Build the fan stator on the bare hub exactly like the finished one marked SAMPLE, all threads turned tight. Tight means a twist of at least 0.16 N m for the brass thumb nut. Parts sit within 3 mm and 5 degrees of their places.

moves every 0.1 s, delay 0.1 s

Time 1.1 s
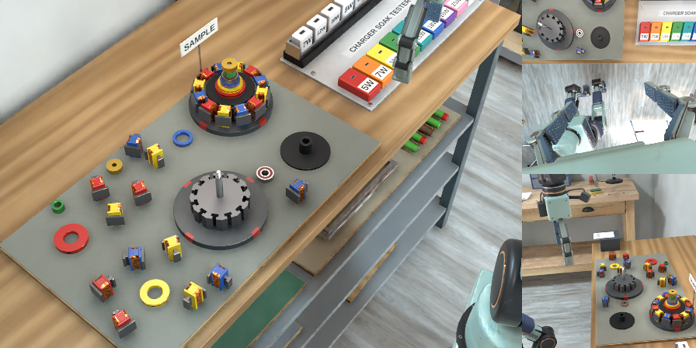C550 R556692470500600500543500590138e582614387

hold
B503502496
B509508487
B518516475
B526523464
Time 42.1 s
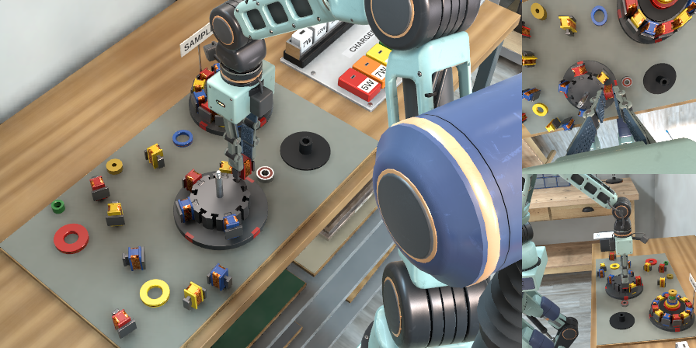C550 R491746465499600498565502576019e539625413

R500505500
R500505500
R500506500
R500506500
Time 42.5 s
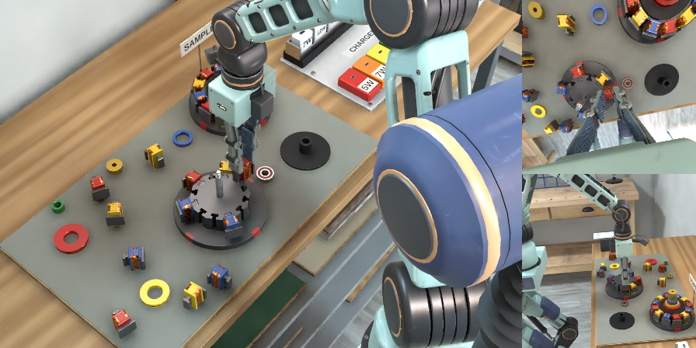C550 R491748465499600498565503576019e539626415

R500505500
R500505500
R500505500
R500505500
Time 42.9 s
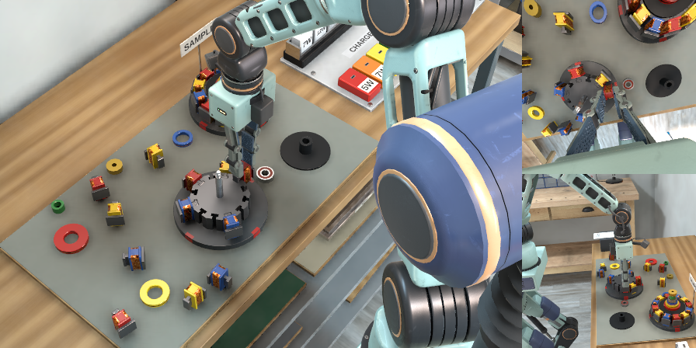C550 R491751465499600498565503576019e538627416

R500505500
R500506500
R500506500
R500504500
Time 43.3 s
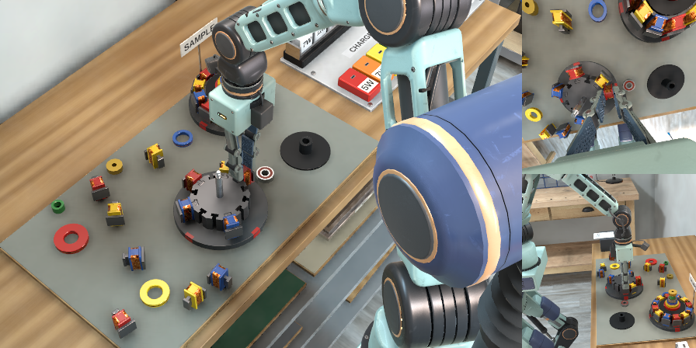C550 R491753465499600498565503576019e538628417

hold
hold
R500501500500500500511
hold
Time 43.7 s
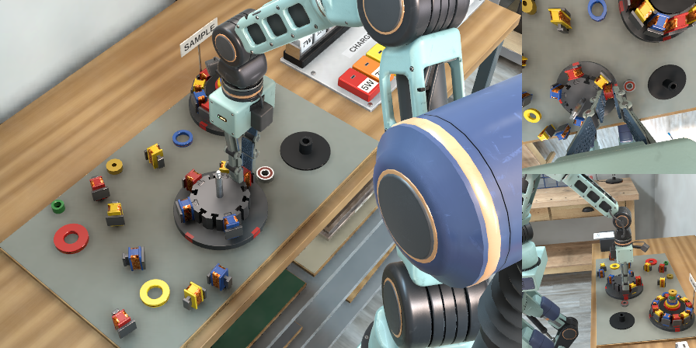C550 R490754465499600498565503576019e538628418

hold
hold
hold
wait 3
R499492500500499500500
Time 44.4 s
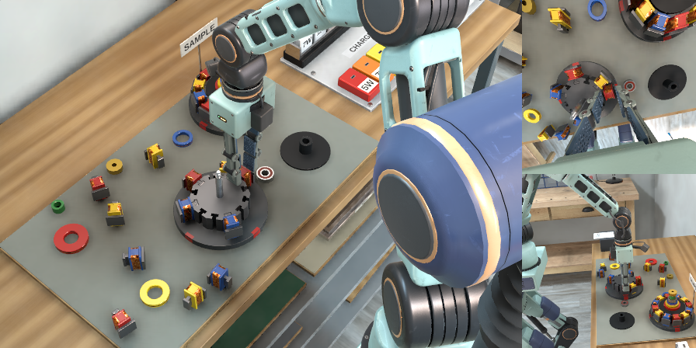C550 R490755465499600498565503576030e538628418

R497481500
R489469499500496500500
R479464498500491500500
R464475498500486500500
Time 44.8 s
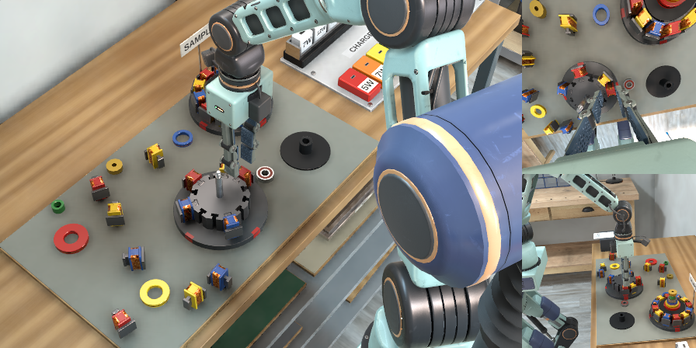C550 R488747465499600498563503578030e538626414

R452488496500482499500
R445498492500479499500
R444500488501478500500
R444500483501477501500
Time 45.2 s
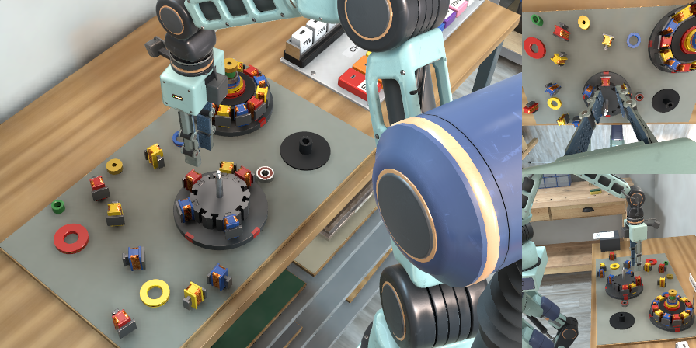C550 R470740463500600498541502591030e531629417

R448502480501478501500
R451507477501479501500e475516507
R457513476501481500500e475517507
R467522481501485501500
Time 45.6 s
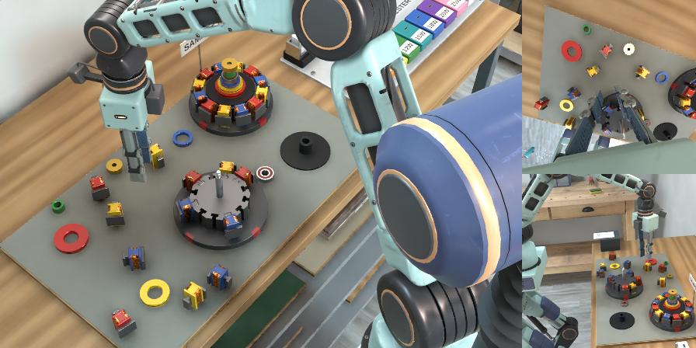C550 R447741455501600499508501600030e519636421

R478529486501490501500
R490524493
R497514498500499501500
R500506500
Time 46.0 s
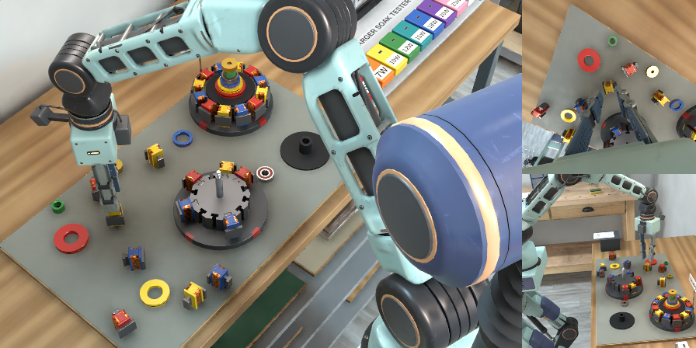C550 R436751449501600500492500600030e510642423

hold
hold
hold
hold
R500505501
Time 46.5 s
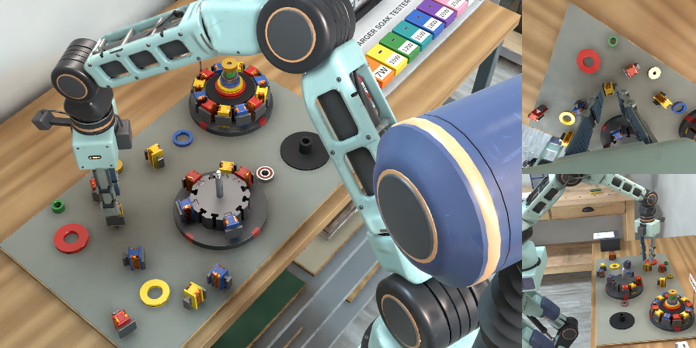C550 R436753449500600500492500600030e510643423

R500509501
R500511500
R500510500
R500506500
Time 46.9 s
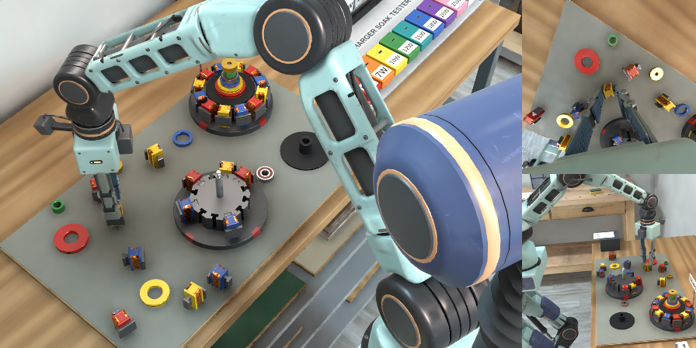C550 R436757449500600500492500600030e509644424

R500503500
R500500500501500500500
hold
R500500500
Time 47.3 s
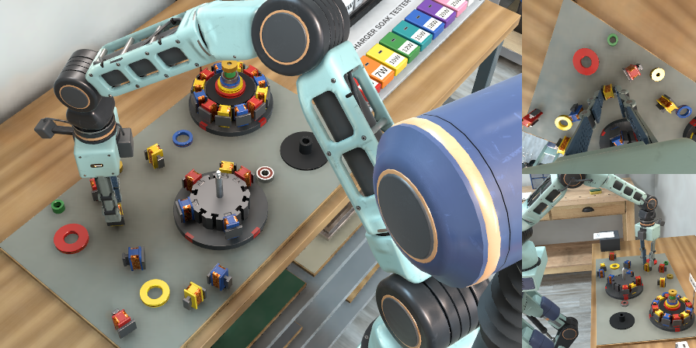C550 R436758449500600501492499600030e509645424

R500501500500500500470
hold
R500500500
hold
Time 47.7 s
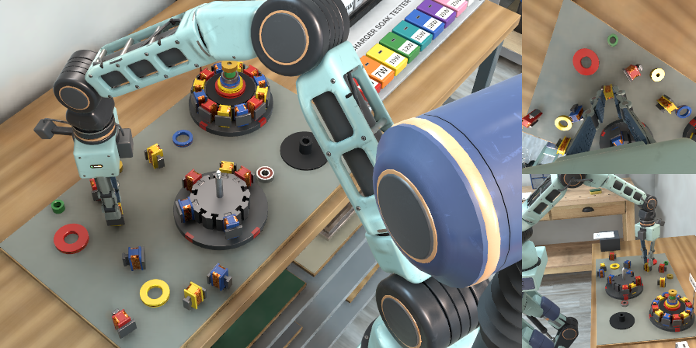C550 R436758449500600501492499600020e509645424

hold
hold
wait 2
R504491499
R509481498500501499500
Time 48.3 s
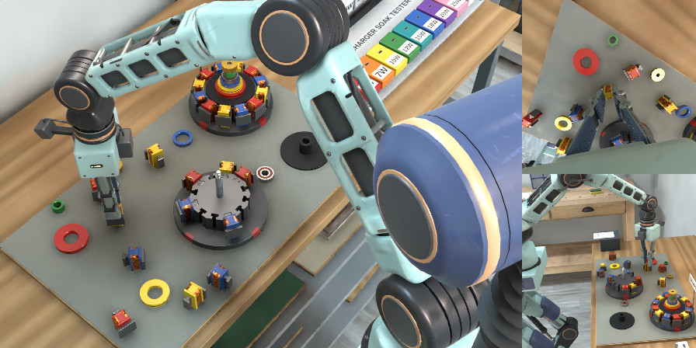C550 R436758449500600501492499600019e509645424

R522466495500504500500
R536459491500507500500
R552467487499509500500
R559484485499510499500
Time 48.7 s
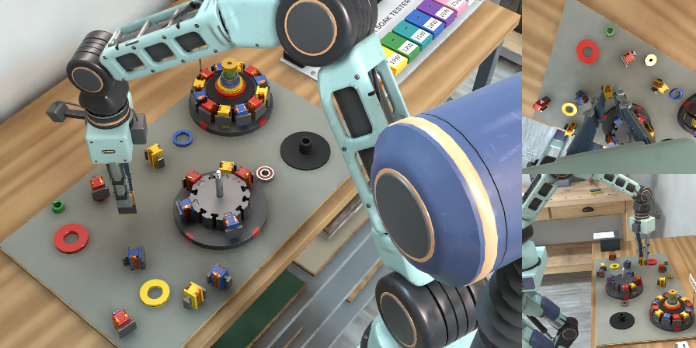C550 R445745447500600501498499600019e518634418

R559496486499510499500
R556500487499510499500
R543503490499508499500e521487481
R528506493499505499500
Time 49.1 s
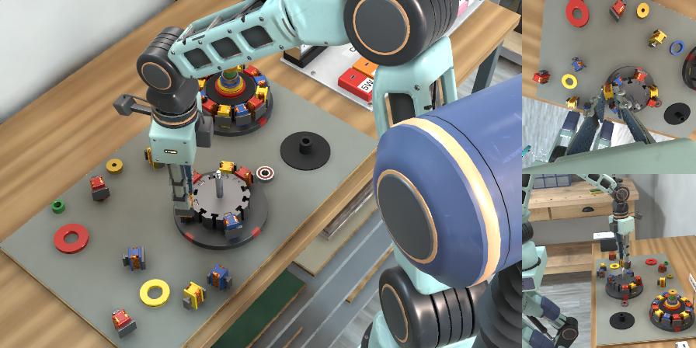C550 R470741441499600501513500599019e534622404

R514509497
R505510499500501499500
R500507500
hold
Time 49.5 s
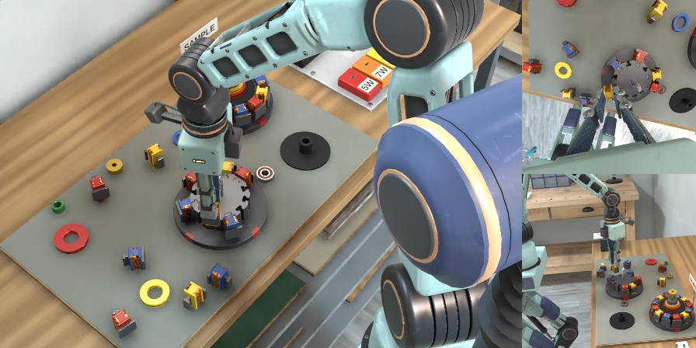C550 R478745439500600500518500598019e537620402

hold
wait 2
R500501500
R500502499501500500500
R500503499502500500500
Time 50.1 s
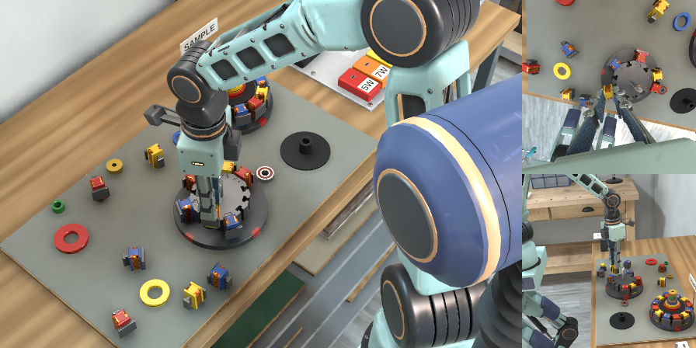C550 R478745439500600500518500598019e536621403

R500504500
R500505501
R500506500
R500506500
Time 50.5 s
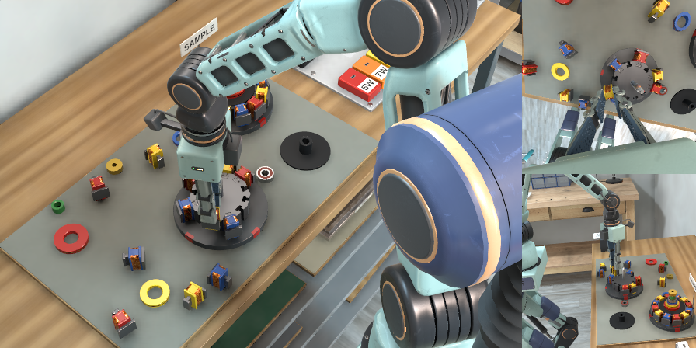C550 R478747439500600502518498598019e536621403

R500505500
R500505500
R500505500
R500506500
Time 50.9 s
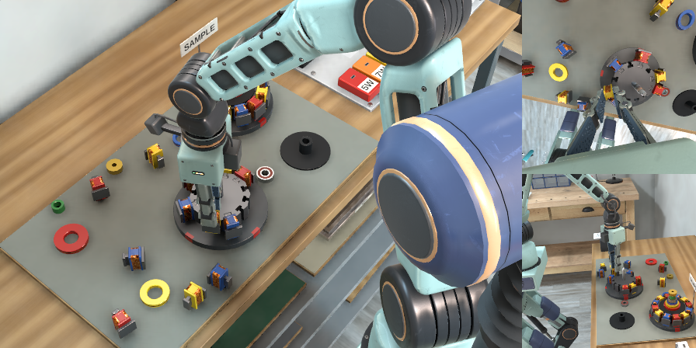C550 R478750439500600502518498598019e535621404

R500506500
R500505500
R500505500
R500505500
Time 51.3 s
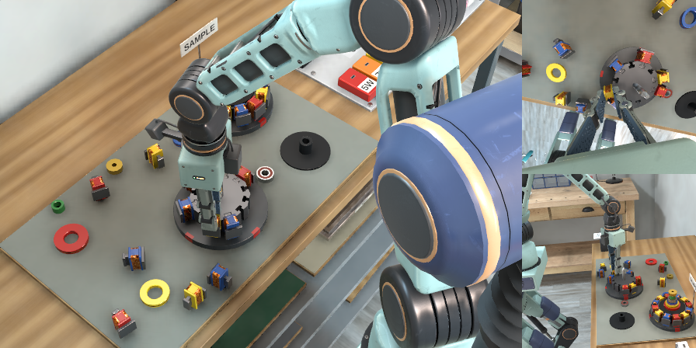C550 R478752439501600502518498598019e534622406

R500505500
R500504500
hold
hold
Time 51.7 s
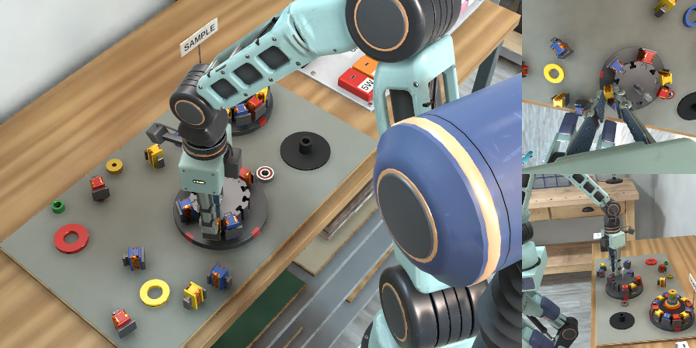C550 R478754439501600502518498598019e533623407

R500501500500500500511
hold
hold
hold
